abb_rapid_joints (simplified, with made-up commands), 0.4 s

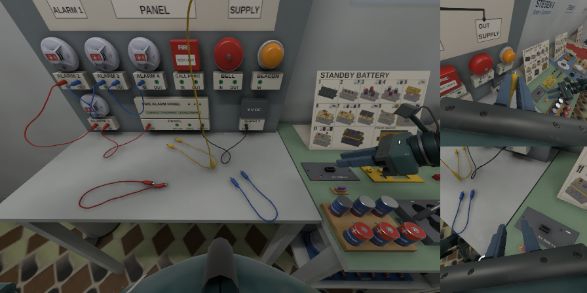R joints 87 99 -84 122 -68 52 -28, 408 -338 120, 50 50 -71, 70 -72 -1, 28. L joints 117 38 -69 95 -83 59 20, 498 28 464, 59 -71 -38, -77 -64 0, 11. Torso joints 255. Base. Head 0 40. Camera 114 0 413, 77 0 -64, 0 -100 0
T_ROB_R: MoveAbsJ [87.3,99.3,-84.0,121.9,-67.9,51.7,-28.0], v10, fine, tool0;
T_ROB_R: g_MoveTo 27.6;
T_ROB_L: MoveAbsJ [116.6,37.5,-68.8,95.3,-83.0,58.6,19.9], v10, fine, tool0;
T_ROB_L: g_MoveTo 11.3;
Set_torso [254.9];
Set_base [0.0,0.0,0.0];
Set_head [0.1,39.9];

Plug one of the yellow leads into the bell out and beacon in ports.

T_ROB_R: MoveAbsJ [87.3,99.3,-84.0,121.8,-67.9,51.7,-28.1], v10, fine, tool0;
T_ROB_L: MoveAbsJ [120.8,29.6,-67.3,83.2,-82.0,60.8,17.1], v200, fine, tool0;
T_ROB_L: g_MoveTo 0.0;
